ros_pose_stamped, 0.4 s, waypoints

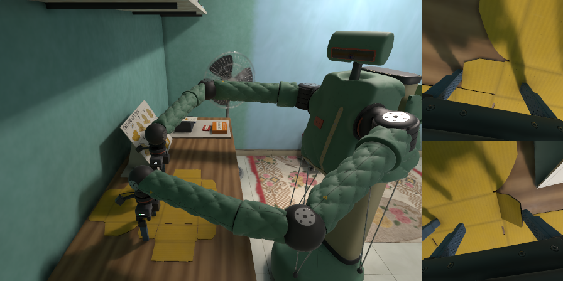R 893 -98 70, 1 3 -100, -31 -95 -3, 109. L 959 108 13, -1 -2 -100, -30 -95 2, 110. Base. Camera 938 815 689, -26 -86 -44, -96 29 0
right_pose: {position: {x: 0.8927, y: -0.0977, z: 0.0703}, orientation: {x: -0.988, y: 0.156, z: -0.003, w: 0.016}}
right_gripper: {position: 0.1088}
left_pose: {position: {x: 0.9589, y: 0.1079, z: 0.0135}, orientation: {x: 0.988, y: -0.152, z: -0.002, w: 0.011}}
left_gripper: {position: 0.1099}
base: {forward: 0.0000, left: 0.0000, turn_left: 0.000}

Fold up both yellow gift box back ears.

right_pose: {position: {x: 0.9010, y: -0.0716, z: 0.0638}, orientation: {x: -0.976, y: 0.153, z: -0.026, w: 0.151}}
right_gripper: {position: 0.0496}
left_pose: {position: {x: 0.9582, y: 0.1050, z: 0.0069}, orientation: {x: 0.988, y: -0.154, z: -0.005, w: 0.007}}
left_gripper: {position: 0.1100}
base: {forward: -0.0002, left: 0.0001, turn_left: 0.001}
